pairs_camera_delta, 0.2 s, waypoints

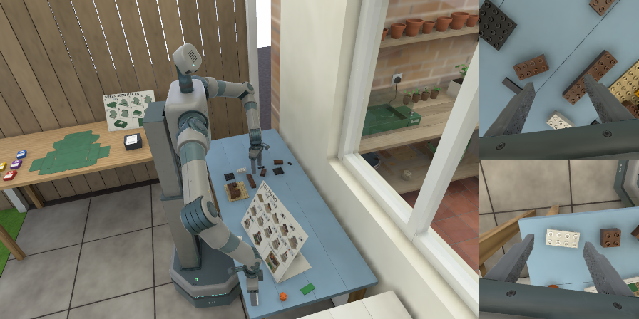R 61 594 1366, 6 80 60, 0 -60 80, 82. L 113 57 2031, 6 80 60, -44 56 -70, 82. Base. Camera 1358, -7 -79 -60

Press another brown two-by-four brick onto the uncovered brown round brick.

R: position x=+0 y=+0 z=+0 | L: position x=+40 y=-10 z=+33 rotation rx=-0.7 ry=-7.7 rz=-6.4
